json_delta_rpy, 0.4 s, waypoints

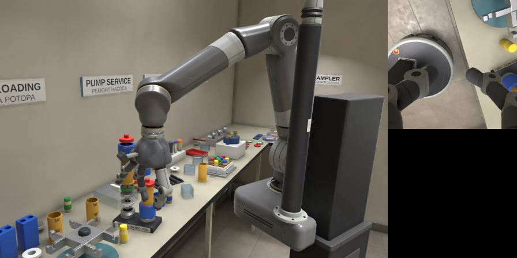R 179 453 226, 4 0 -100, 99 12 4, 36, tips 0 -31 176, 30 124 157, 0 28 178, -30 124 157. Base. Camera -506 812 595, 79 -57 -22, -58 -81 3

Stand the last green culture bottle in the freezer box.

{"arm": {"position": {"x": -0.4, "y": 0.2, "z": 0.0}, "thumb": {"thumb_x": 0.0, "thumb_y": -0.1, "thumb_z": -0.1}, "index": {"index_x": 0.0, "index_y": -0.4, "index_z": 0.6}, "middle": {"middle_x": 0.0, "middle_y": -0.3, "middle_z": -0.1}, "ring": {"ring_x": 0.0, "ring_y": 0.6, "ring_z": -0.4}}, "base": {"forward": 82.5, "left": 7.1, "turn_left": 10.2}}
